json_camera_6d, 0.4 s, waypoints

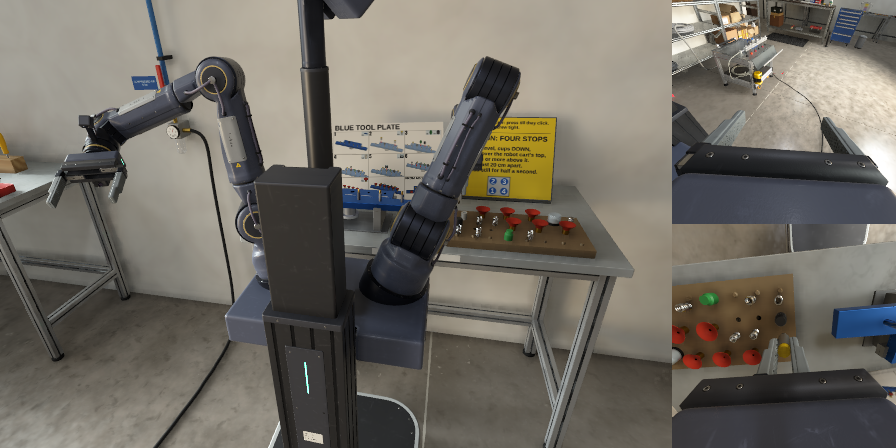R 376 -103 1234, 5 89 46, -97 -7 24, 17. L -523 -52 838, 12 77 -62, -99 9 -8, 110. Base. Camera 608, -4 -89 -46
{"right": {"position": [0.376, -0.103, 1.234], "rotation": [-0.245, 0.456, -0.856, -0.968, -0.068, 0.241], "gripper": 0.017}, "left": {"position": [-0.523, -0.052, 0.838], "rotation": [0.003, -0.628, -0.779, -0.993, 0.088, -0.075], "gripper": 0.110}, "base": [0.000, 0.000, 0.000]}

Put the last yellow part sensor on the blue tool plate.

{"right": {"position": [0.249, -0.170, 1.273], "rotation": [-0.244, 0.455, -0.856, -0.968, -0.071, 0.239], "gripper": 0.000}, "left": {"position": [-0.523, -0.052, 0.838], "rotation": [0.002, -0.628, -0.778, -0.993, 0.089, -0.075], "gripper": 0.110}, "base": [0.000, 0.000, 0.000]}
